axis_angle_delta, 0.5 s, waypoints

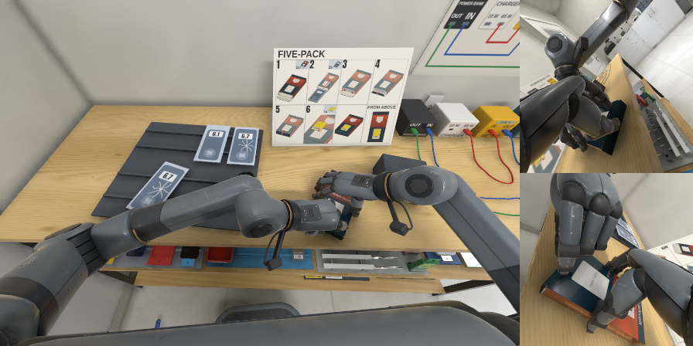R 394 -235 24, 12 4 -99, 60 79 10, 96, tips 16 -12 122, 29 102 125, 6 100 125, -17 101 121. L 321 -188 39, 20 -42 -89, 2 91 -42, 7, tips 25 -29 123, 26 -69 124, 6 -36 73, -12 -33 68. Base. Head -4 53. Camera 123 -5 534, 60 -4 -80, -7 -100 0

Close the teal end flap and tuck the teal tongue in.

right position: 0.0 -0.1 -0.1; rotation: -0.73 0.66 0.16 0.9; gripper: 8.2; thumb: 0.3 1.7 0.4; index: 0.0 -0.6 0.1; middle: 0.0 -0.5 0.0; ring: -0.2 -0.3 0.1
left position: -0.3 0.5 -1.0; rotation: 0.54 -0.08 0.84 2.2; gripper: 0.6; thumb: -0.1 0.0 0.0; index: 0.0 0.1 0.1; middle: 0.0 0.0 0.0; ring: 0.0 -0.1 -0.1
base: 0.0 0.0 0.0
